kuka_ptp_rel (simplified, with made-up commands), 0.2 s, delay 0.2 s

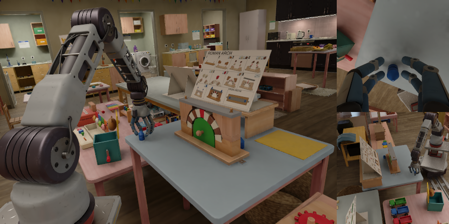R joints 12 44 93 0 43 106, 902 -128 35, 0 0 -100, -47 -88 0, 38, tips 19 -26 146, 18 28 146, -18 27 146, -18 -28 146. Torso joints 332. Base. Camera -126 -319 472, 95 5 -31, 2 -100 -9

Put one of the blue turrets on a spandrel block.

PTP_REL {A1 0.03, A2 0.01, A3 0.04, A4 0.00, A5 -0.06, A6 -0.03}
GRIP(17.6)
SET_thumb({thumb_x 0.0, thumb_y 4.0, thumb_z 0.0})
SET_index({index_x 0.0, index_y -4.5, index_z 0.0})
SET_middle({middle_x 0.0, middle_y -4.3, middle_z 0.1})
SET_ring({ring_x 0.0, ring_y 3.8, ring_z 0.0})
